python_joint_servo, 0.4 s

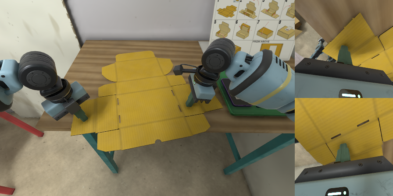R joints 95 35 -62 99 74 -98 -32, 531 -158 836, 2 13 -99, 100 -1 2, 0. L joints 116 54 -92 115 89 -78 105, 470 221 836, 2 -14 -99, 71 -70 11, 0. Torso joints 354. Base. Head 0 50. Camera 208 -1 1251, 64 0 -77, 0 -100 0
right.servo_j([1.661, 0.605, -1.086, 1.728, 1.292, -1.711, -0.564])
right.gripper.move(0.000)
left.servo_j([2.030, 0.944, -1.611, 2.001, 1.545, -1.362, 1.837])
left.gripper.move(0.000)
torso.move(0.354)
base.move(0.000, 0.000, 0.000)
head.move(-0.001, 0.873)

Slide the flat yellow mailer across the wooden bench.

right.servo_j([1.595, 0.693, -1.094, 2.006, 1.318, -1.726, -0.378])
left.servo_j([2.046, 0.998, -1.649, 2.062, 1.547, -1.351, 1.847])
torso.move(0.353)
head.move(-0.002, 0.873)
